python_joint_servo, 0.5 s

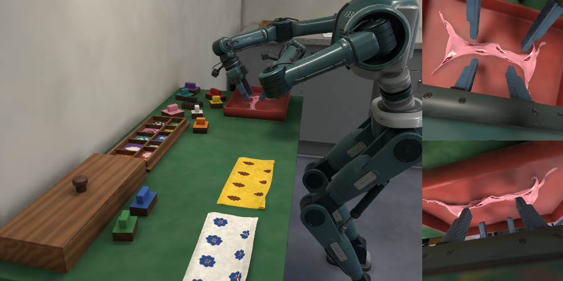R joints 81 2 -91 53 -73 102 53, 450 5 43, -51 0 -86, 1 -100 -1, 77. L joints 64 17 -85 121 36 -105 95, 392 8 46, 51 1 -86, 1 -100 0, 49. Torso joints 313. Base. Camera 218 1477 490, 23 -89 -40, -97 -25 0
right.servo_j([1.409, 0.029, -1.582, 0.929, -1.270, 1.786, 0.917])
right.gripper.move(0.077)
left.servo_j([1.123, 0.300, -1.478, 2.117, 0.633, -1.829, 1.651])
left.gripper.move(0.049)
torso.move(0.313)
base.move(0.000, 0.000, 0.000)

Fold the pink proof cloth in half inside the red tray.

right.servo_j([1.373, 0.056, -1.585, 0.994, -1.256, 1.775, 0.953])
right.gripper.move(0.071)
left.servo_j([1.121, 0.301, -1.502, 2.087, 0.582, -1.794, 1.640])
left.gripper.move(0.043)
